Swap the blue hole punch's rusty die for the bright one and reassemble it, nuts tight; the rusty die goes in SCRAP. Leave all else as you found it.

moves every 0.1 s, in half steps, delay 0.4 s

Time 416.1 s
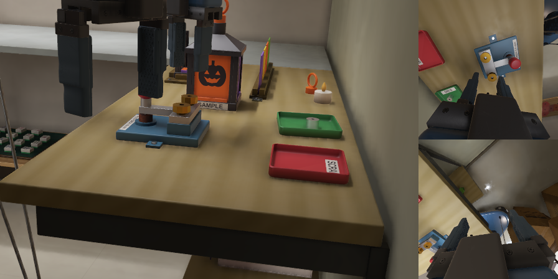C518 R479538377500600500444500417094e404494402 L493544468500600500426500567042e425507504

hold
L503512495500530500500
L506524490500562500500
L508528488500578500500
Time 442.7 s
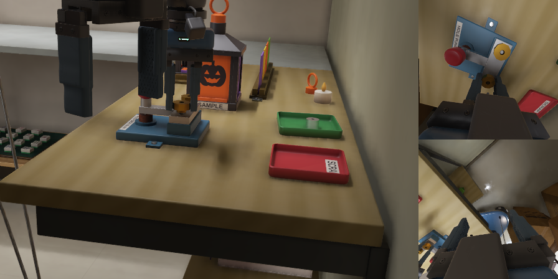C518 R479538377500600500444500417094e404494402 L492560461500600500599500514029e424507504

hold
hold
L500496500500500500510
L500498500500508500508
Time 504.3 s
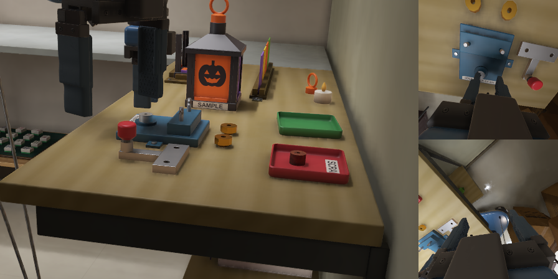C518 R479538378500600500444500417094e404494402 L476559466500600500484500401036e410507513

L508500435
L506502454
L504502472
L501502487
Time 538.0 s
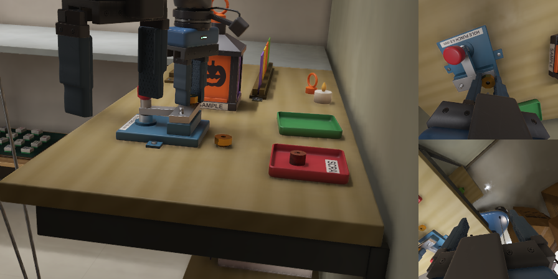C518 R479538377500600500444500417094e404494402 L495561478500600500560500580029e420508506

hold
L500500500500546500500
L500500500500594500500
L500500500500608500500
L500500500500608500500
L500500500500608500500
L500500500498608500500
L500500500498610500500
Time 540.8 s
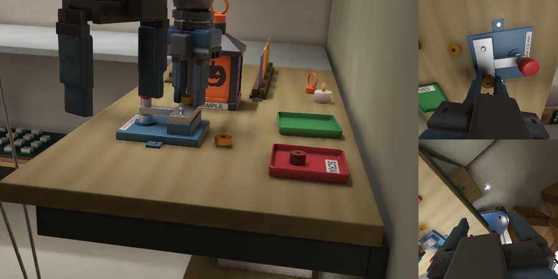C518 R479538378500600500444500417094e404494402 L495561478500600500416500555029e420508507

L500500498500520500500
hold
hold
hold
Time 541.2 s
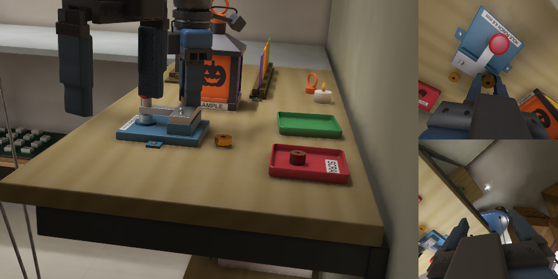C518 R479538378500600500444500417094e404494402 L495561478500600500477500597029e420508507

L500500502500492500500
L500500502500454500500
L498500500500412500500
L498500500500396500500
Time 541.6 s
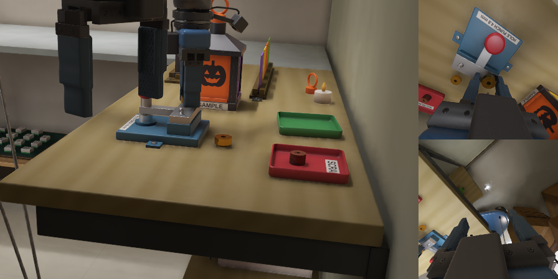C518 R479538377500600500444500417094e404494402 L495561477500600500481500598037e420508506

L500500500500392502500
L500498500500390502500
L500498500500390500500
L500500500500392500500
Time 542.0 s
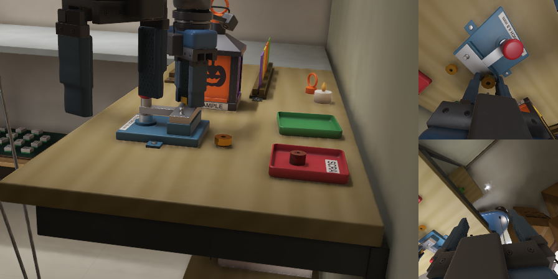C518 R479538377500600500444500417094e404494402 L494561478500600500440500580037e420508507

L500500500500392500500
L500500500500392500500
L500500500500398500500
L498500500500438500500
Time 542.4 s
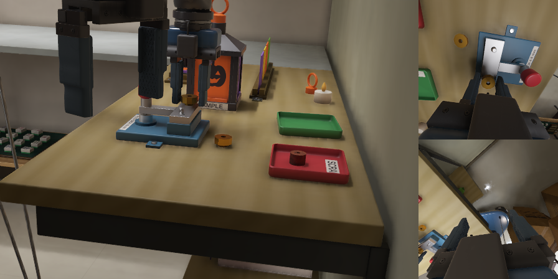C518 R479538377500600500444500417094e404494402 L495561478500600500400500509037e420508506

L498498500500480500500
L500498500
L500500500500500500486
L500500500
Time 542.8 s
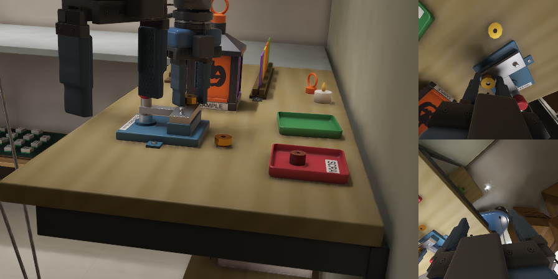C518 R479538377500600500444500417094e404494402 L495561478500600500422500437037e420508507

hold
hold
hold
hold
L500500500500500500492
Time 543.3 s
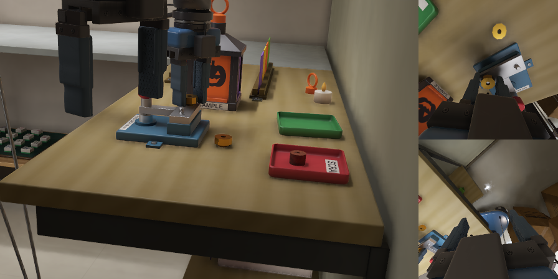C518 R479538377500600500444500417094e404494402 L495561478500600500425500434037e420508507

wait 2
L500500500500546500500
L500500500500594500500
L500500500500608500500
L500500500500608500500
L500500500500610500500
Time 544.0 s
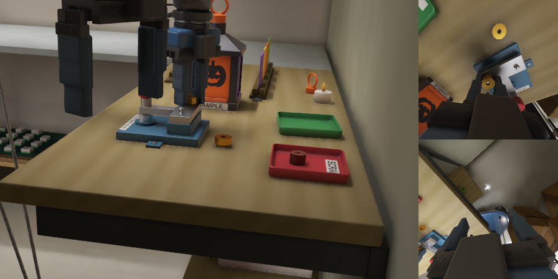C518 R479538377500600500444500417094e404494402 L495561478500600500421500438029e420508507

L500500500500468500500
hold
hold
hold
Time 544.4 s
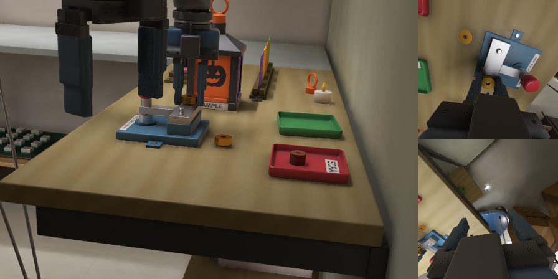C518 R479538377500600500444500417094e404494402 L494561478500600500401500513030e420508506

hold
L500500500500518500500
L500500500500538500500
L500500500500546500500
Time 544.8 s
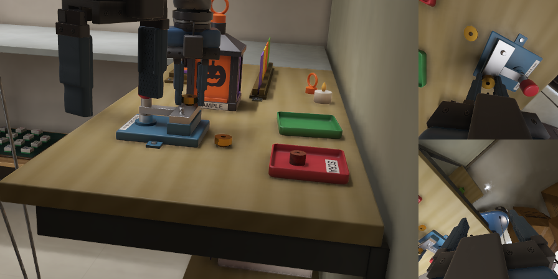C518 R479538377500600500444500417094e404494402 L494561478500600500400500490029e420508507

L500500500500546500513
L500500500500530500500
hold
hold
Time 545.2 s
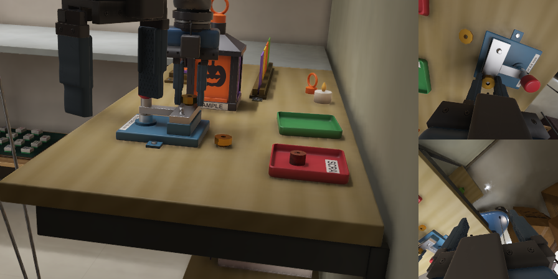C518 R479538377500600500444500417094e404494402 L494561478500600500400500507029e420508507

hold
hold
hold
hold
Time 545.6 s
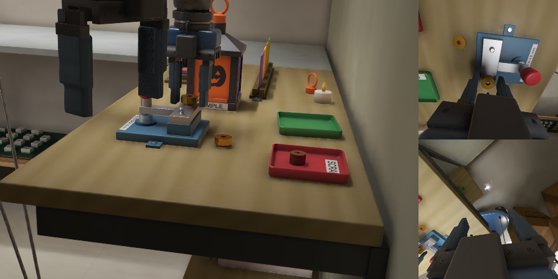C518 R479538377500600500444500417094e404494402 L494561478500600500403500523042e420508506

L500482500500488500500
L502466498500470500500
L510464490500442500500
L517470478500416500500
L523482468500404500500
L528492461500402500500
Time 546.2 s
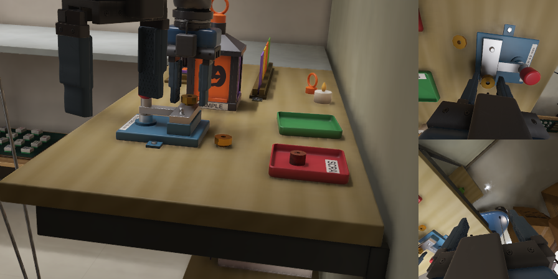C518 R479538377500600500444500417094e404494402 L494560478500600500402500520042e420508506

L531498458500400500500
L531500458500400500500
L529502458500402500500
L530506460500402500500
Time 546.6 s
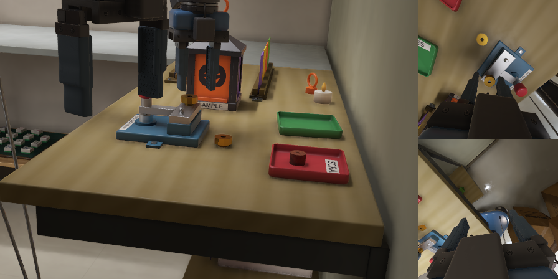C518 R479538377500600500444500417094e404494402 L498554473500600500407500464042e425507504

L527516465498402500500
L520528473498402500500
L511540485500400500500
L503546495500404498500
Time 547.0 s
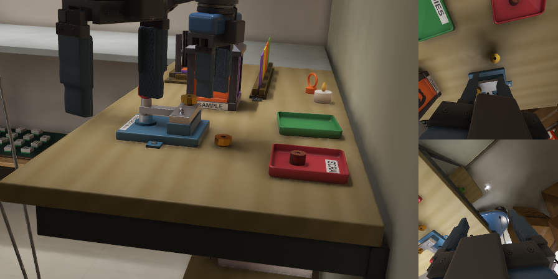C518 R479538377500600500444500417094e404494402 L505554464500600501458501409042e434506499

L500542500500420498500
L498532500500438500500
L498516500500464500500
hold
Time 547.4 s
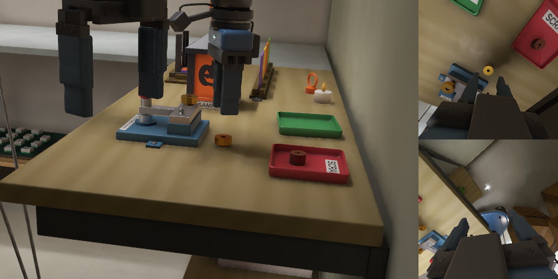C518 R479538377500600500444500417094e404494402 L510560458499600500532500405042e440504496

hold
hold
L500514500
L500528502
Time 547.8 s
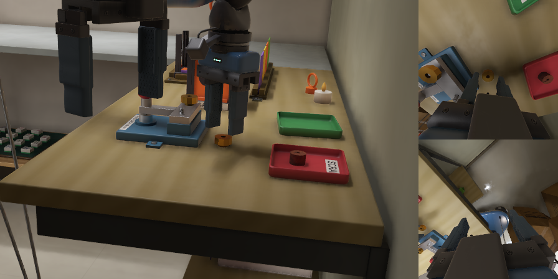C518 R479538377500600500444500417094e404494402 L510567458500600500572500430042e440504496

L500528502
L500520500
L500510500
L500502500
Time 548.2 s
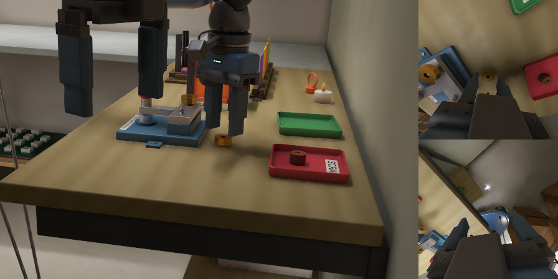C518 R479538377500600500444500417094e404494402 L510568458500600500572500430042e440504496

hold
L498500500500500500484
hold
hold
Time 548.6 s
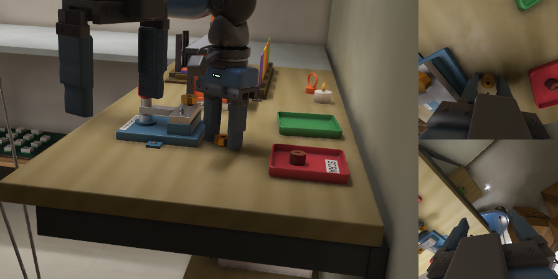C518 R479538377500600500444500417094e404494402 L510573458500600500572500430042e440504495

hold
hold
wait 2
L500498500500500500495
hold
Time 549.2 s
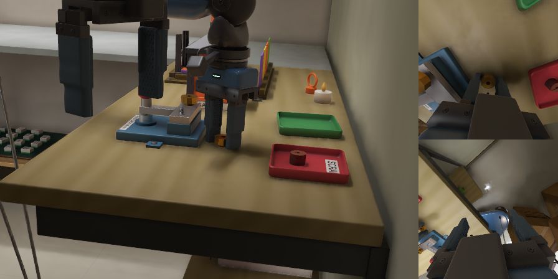C518 R479538377500600500444500417094e404494402 L510573458500600500572500430030e440504495

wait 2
L500484500500486500500
L500468500500468500500
L498452500500442500500
L492444502500422500500
L481442504500412500500
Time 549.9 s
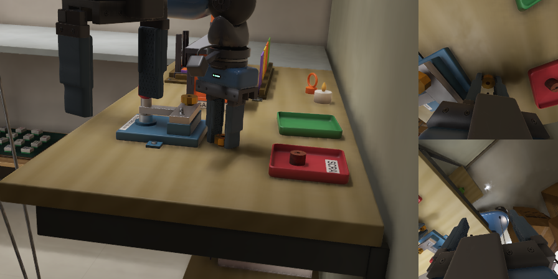C518 R479538377500600500444500417094e404494402 L510573458500600500573500431029e440504495

L468448505500410500500
L455466508500410500500
L445484511500410502500
L445496511500418502500
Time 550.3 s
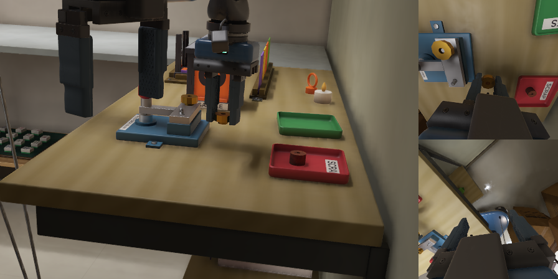C518 R479538377500600500444500417094e404494402 L509562458500600500596500474029e439505496

L451502511500430500500
L467504508500452500500
L482506504500476500500
L494504501500490502500
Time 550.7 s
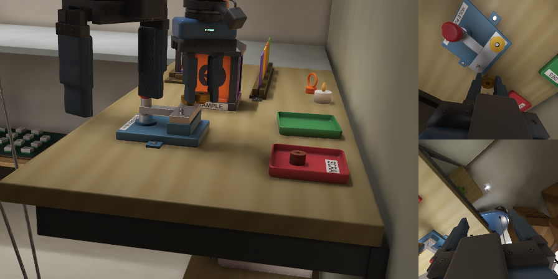C518 R479538377500600500444500417094e404494402 L498555460500600500591500541029e431506500

hold
L500500500
hold
hold
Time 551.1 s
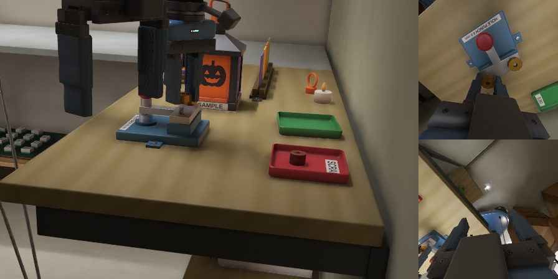C518 R479538377500600500444500417094e404494402 L492557461500600500575500567029e425507503

hold
L500502500
L498506500
L498510500
L500510500
